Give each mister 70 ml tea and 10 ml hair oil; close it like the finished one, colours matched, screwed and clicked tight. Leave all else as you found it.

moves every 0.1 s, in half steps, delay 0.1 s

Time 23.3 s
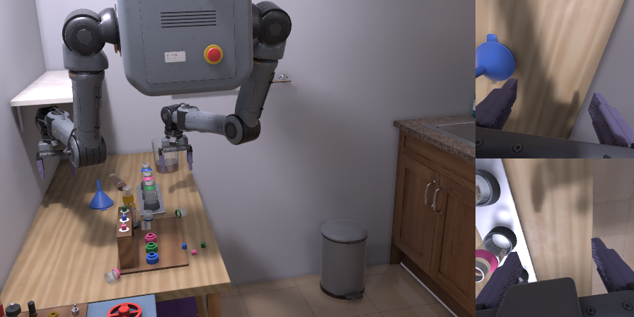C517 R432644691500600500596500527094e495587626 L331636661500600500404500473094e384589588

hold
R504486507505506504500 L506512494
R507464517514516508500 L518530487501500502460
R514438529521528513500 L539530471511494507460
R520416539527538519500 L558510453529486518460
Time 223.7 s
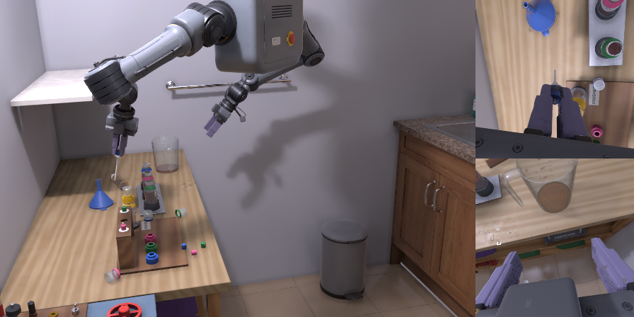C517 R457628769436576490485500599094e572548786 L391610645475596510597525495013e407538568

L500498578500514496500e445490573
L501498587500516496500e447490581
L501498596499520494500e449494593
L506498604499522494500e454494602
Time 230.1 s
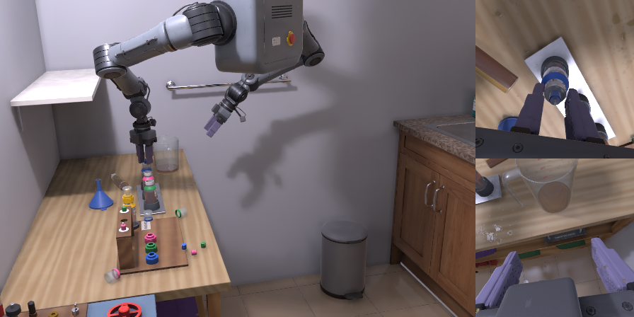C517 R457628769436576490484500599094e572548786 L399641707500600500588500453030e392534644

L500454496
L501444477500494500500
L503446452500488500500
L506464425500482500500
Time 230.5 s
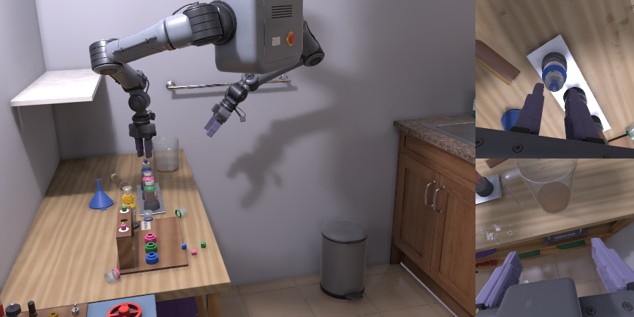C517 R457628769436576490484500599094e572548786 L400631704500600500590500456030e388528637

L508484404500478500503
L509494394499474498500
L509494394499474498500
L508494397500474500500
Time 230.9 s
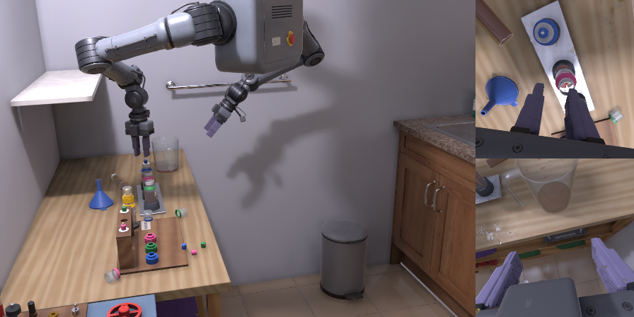C517 R457628769436576490484500599094e572548786 L401627686500600500595500470033e386527621

L508494397500476500500
L509492394499476498500
L507492395499474498500
L508494397498474501500
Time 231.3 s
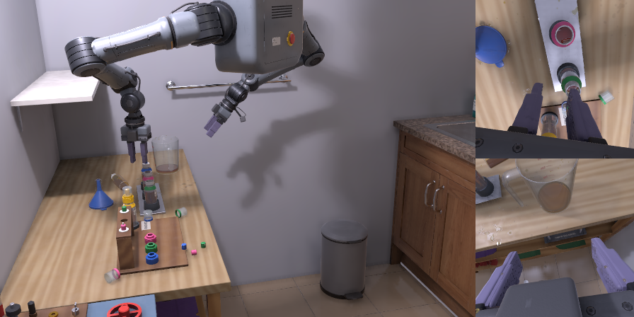C517 R457628769436576490484500599094e572548786 L403625662500600501599500489033e388525597

L510494396498474501500
L510494396500476500500
L507494395500476500500
L507492395499474498500
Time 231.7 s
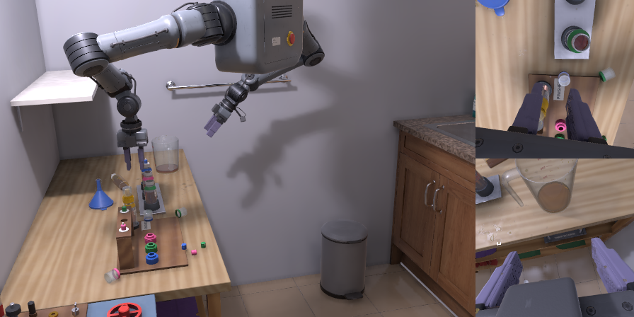C517 R457628769436576490484500599094e572548786 L404624639500600500600500509033e397521574

L508492397499474498500
L508494397500474500500
L508494397500474500500
L508492397500476500500
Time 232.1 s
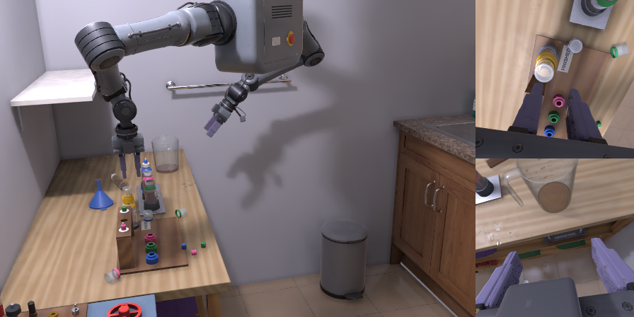C517 R457628769436576490484500599094e572548786 L406622616500600500596500528033e414514553

L507492395500476500500e596464439
L507492395500474500500e599468448
L508494397500474500500
L508494397500476500500
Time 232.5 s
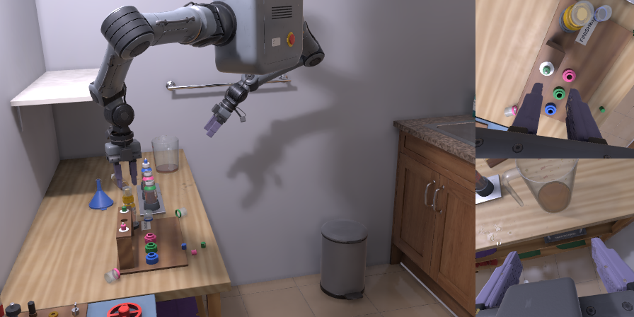C517 R457628769436577490484500599094e572548786 L408620592500600500589500547033e435506540

L508494397500476500500
L507496402500476500500e566478486
L506504414498478501500e548486491
L503522448498486501500e512500498
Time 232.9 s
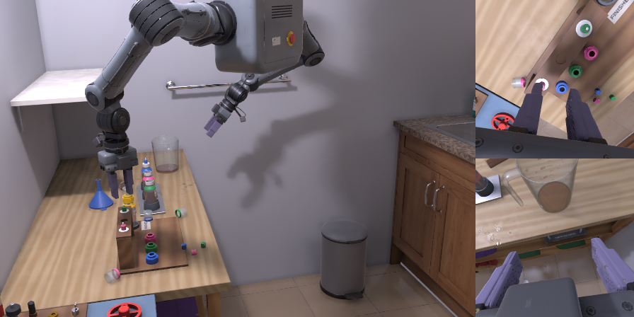C517 R457628769436576490484500599094e572548786 L410619570500600500578499562033e451499535

L501536481e485510502
L499526498e485510502
hold
hold
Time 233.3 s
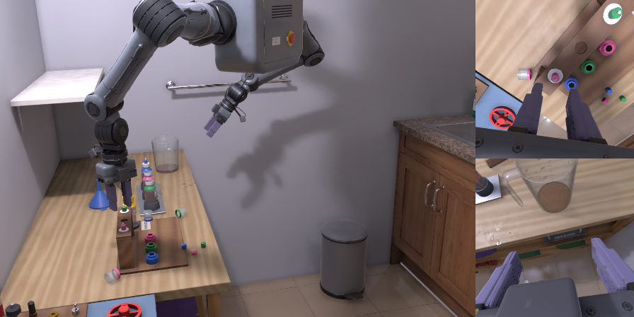C517 R457628769436576490485500599094e572548786 L410625563500600500574500567033e452500534

hold
hold
hold
hold
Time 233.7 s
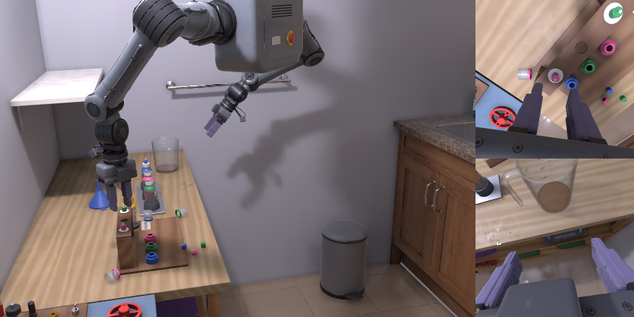C517 R457628769436576490484500599094e572548786 L410625563500600500574500567033e452500534

hold
hold
hold
L500520500
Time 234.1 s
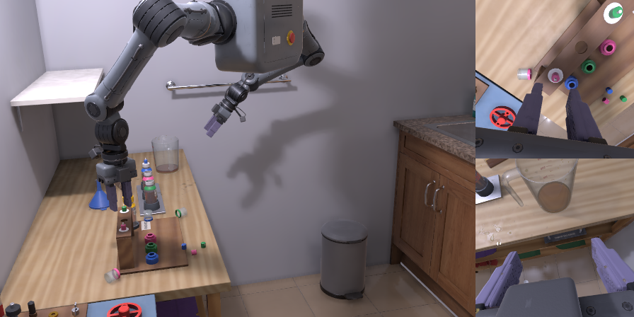C517 R457628769436576490484500599094e572548786 L410625563500600500574500567033e452500534

L500540500
L501552502
L500556500
L500550500
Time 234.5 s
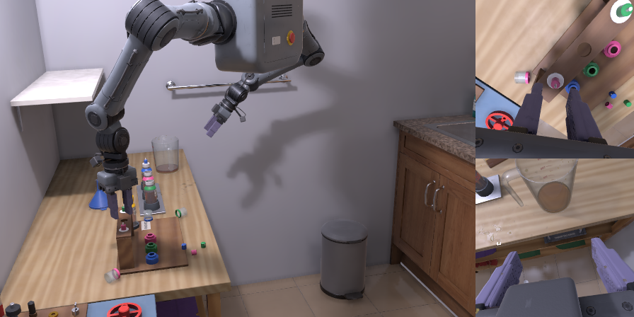C517 R457628769436577490484500599094e572548786 L410632563500600500574500567033e446502536

L502540499
L502522499
hold
hold
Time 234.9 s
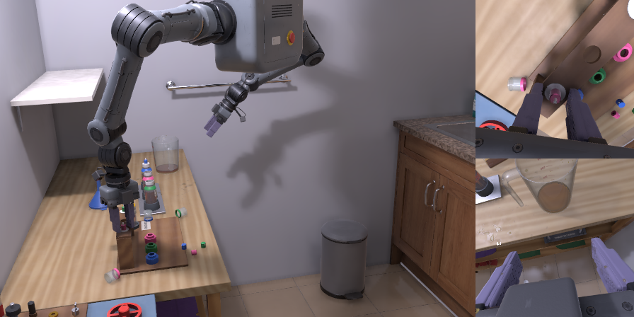C517 R457628769436577490484500599094e572548786 L410641563500600500574500567033e438506538

L500500500500500500496
hold
hold
hold
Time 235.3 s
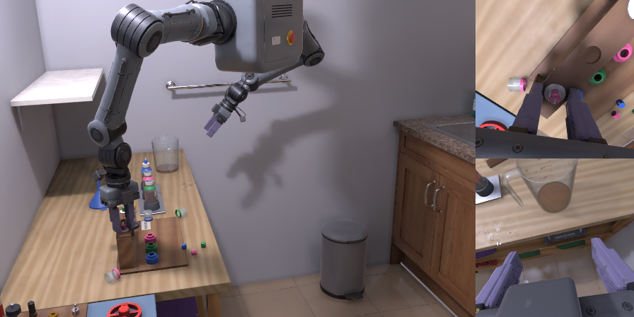C517 R457628769436576490484500599094e572548786 L410641563500600500574500567033e438506538

hold
L500500500500500500496
hold
L499500498500500500496
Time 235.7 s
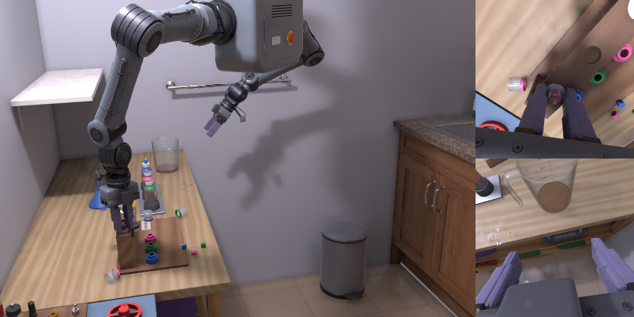C517 R457628769436576490484500599094e572548786 L410641563500600500574500567025e438506538

hold
L500500500500500500496
hold
L500500500500500500496
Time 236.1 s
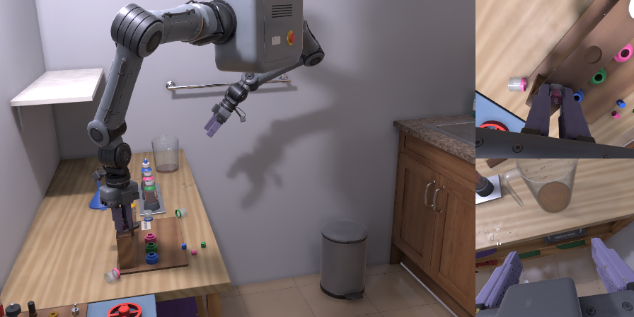C517 R457628769436576490484500599094e572548786 L410641563500600500574500567017e438506538

hold
L500500500500500500497
hold
L500500500500500500497
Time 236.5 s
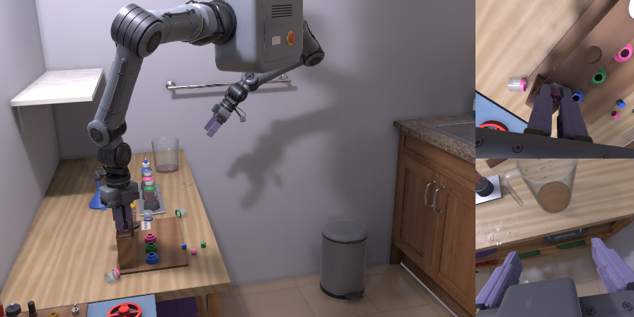C517 R457628769436576490484500599094e572548786 L410641563500600500574500567013e438506538

L500500500500500500497
L500500500500500500497
L500500500500500500497
L500500500500500500497
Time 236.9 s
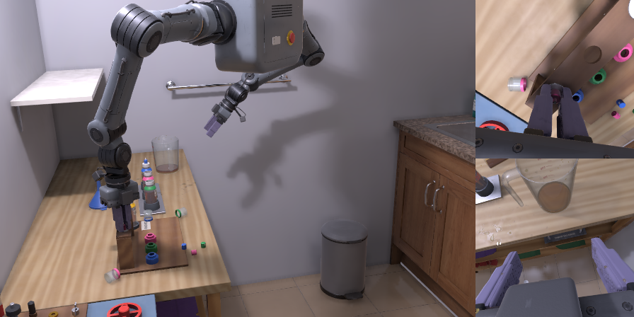C517 R457628769436576490484500599094e572548786 L410641563500600500574500567013e438506538

L500500500500500500497
L500500500500500500497
L500500500500500500497
L500500500500500500497
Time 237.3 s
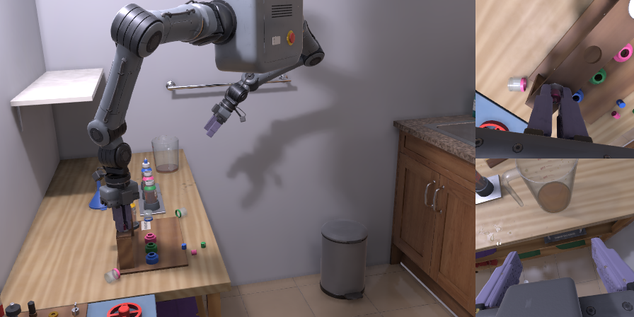C517 R457628769436576490484500599094e572548786 L410641563500600500574500567013e438506538

L500500500500500500497
L500500500500500500497
L500500500500500500497
L500500500500500500497
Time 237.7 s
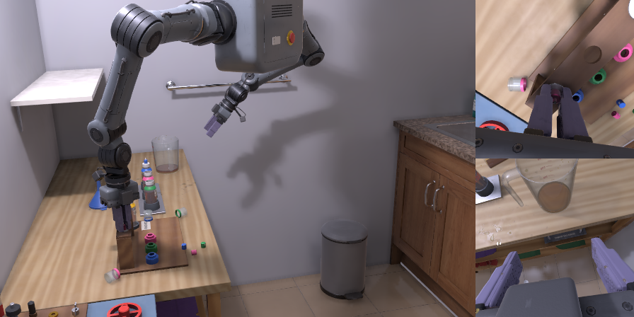C517 R457628769436576490484500599094e572548786 L410641563500600500574500567013e438506538

L500500500500500500497
L500500500500500500497
L500500500500500500497
L500500500500500500497
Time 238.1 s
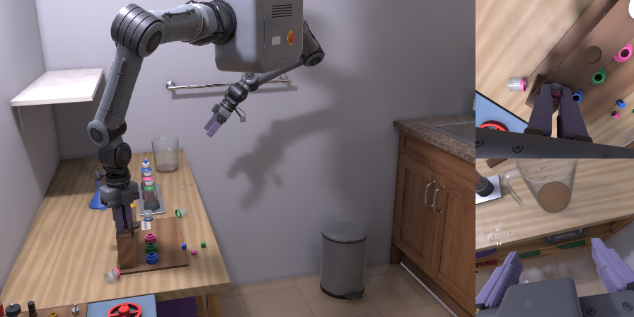C517 R457628769436576490484500599094e572548786 L410641563500600500574500567013e438506538

L500500500500500500497
L500500500500500500497
L500500500500500500497
L500500500500500500497
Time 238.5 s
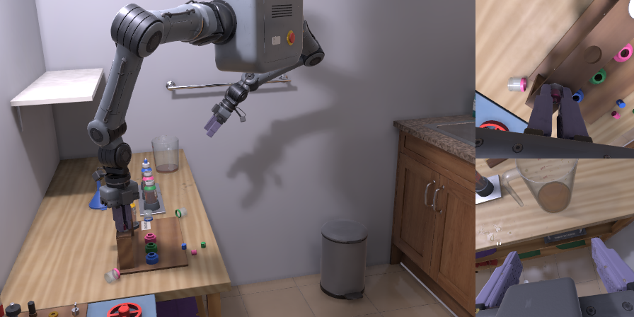C517 R457628769436576490484500599094e572548786 L410641563500600500574500567013e438506538

L500500500500500500497
L500500500500500500497
L500500500500500500497
L500500500500500500497
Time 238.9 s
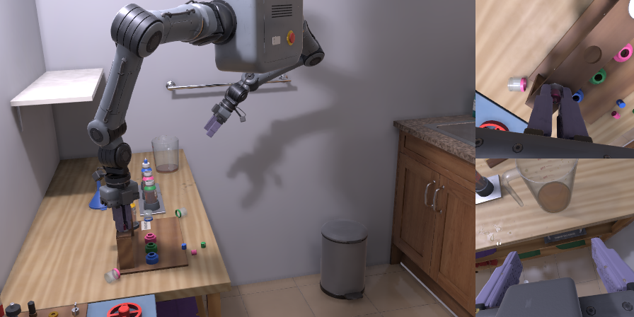C517 R457628769436576490484500599094e572548786 L410641563500600500574500567013e438506538

L500500500500500500497
L500500500500500500497
L500500500500500500497
L500500500500500500497
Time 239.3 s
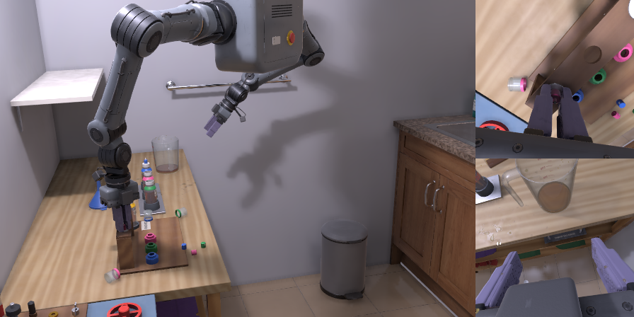C517 R457628769436576490484500599094e572548786 L410641563500600500574500567013e438506538

L500484500500500500497
L500460500500500500497
L500438500500500500497
L500422500500500500497
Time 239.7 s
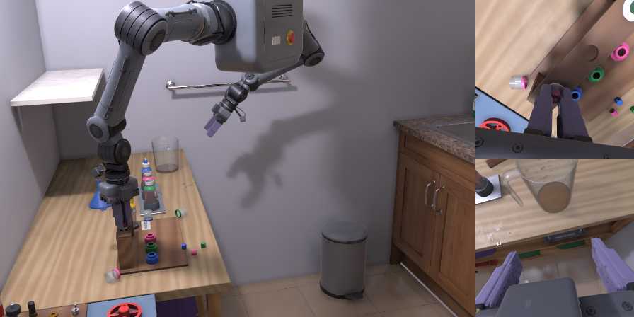C517 R457628769436576490484500599094e572548786 L410635563500600500574500567013e445502536

L499414503
L498414508
L485428531498508504500
L471450562492520514500
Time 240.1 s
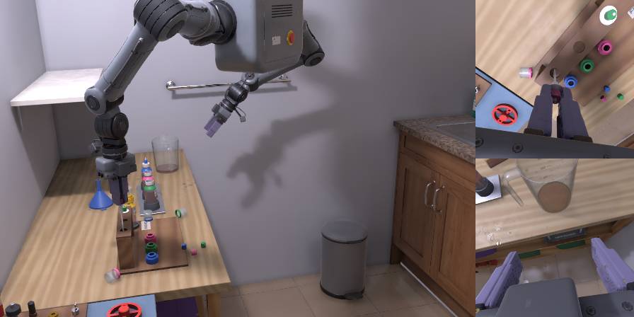C517 R457628769436576490484500599094e572548786 L409616564499600499575501566013e454495535

L461472586488528519497e462516506
L460488596486530520497e433532512
L461496602489530518500e417540520
L469498607496530514500
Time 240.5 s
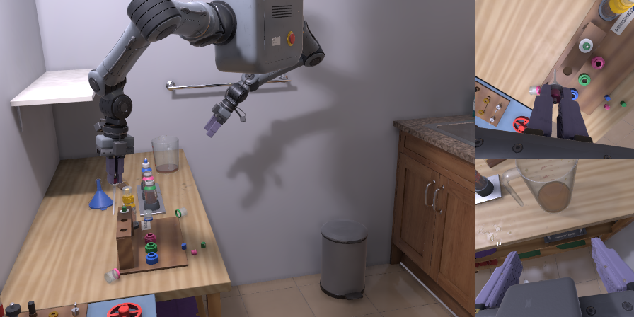C517 R457628769436576490484500599094e572548786 L401611583485598492586517549013e442500537

L477498610500532509500
L483498608504532507500
L487498611504532507500
L489498610502532508500
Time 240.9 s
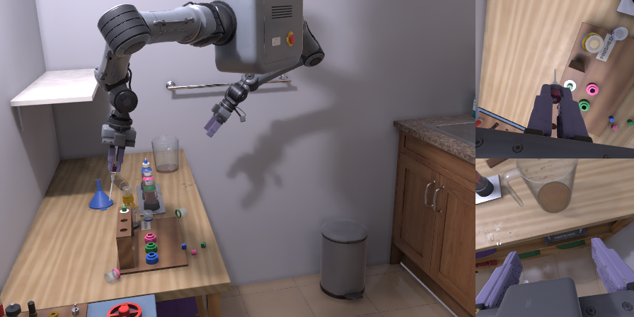C517 R457628769436576490485500599094e572548786 L397610607476597497593524527013e423508546

L492498612502532503500
L497498612501532497500
L500498610502532495500
L502500609502532495500e429526591
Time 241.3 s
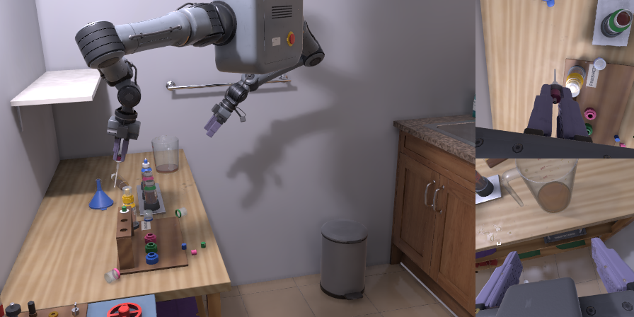C517 R457628769436576490485500599094e572548786 L395610632475597505597525503013e405517562

L507500609501532493500
L509498610501532493500
L517498607497532490500e447512608
L523498606490530487500e445492630
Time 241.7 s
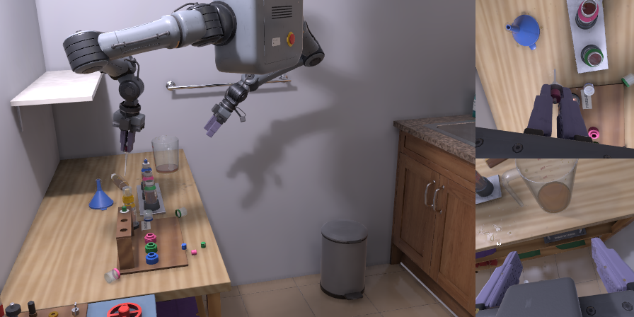C517 R457628769436576490485500599094e572548786 L397610656483598510596519479013e391521584

L529498603486530483500e451470645
L534500600485528481500e465456649
L530508577488522484500e482460618
L517520546494514490500e496482574
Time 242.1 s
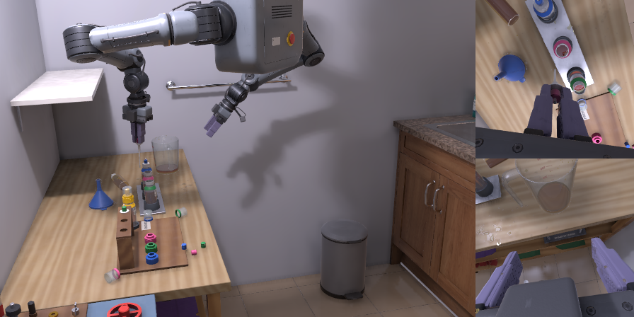C517 R457628769436576490485500599094e572548786 L404610679496600502590504457013e384514615

L508520518497508495500
L503510505
hold
hold
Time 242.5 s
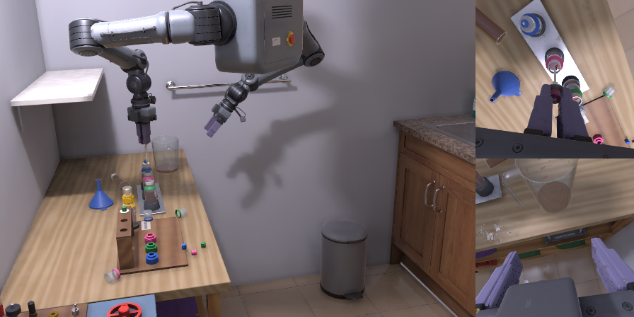C517 R457628769436577490484500599094e572548786 L405613683500600500588500453013e384514620

hold
hold
hold
hold
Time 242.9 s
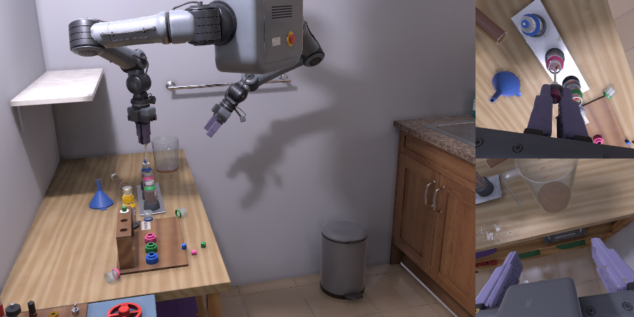C517 R457628769436576490484500599094e572548786 L405613683500600500588500453013e384514620

hold
L500504500
L500524500
L500548500
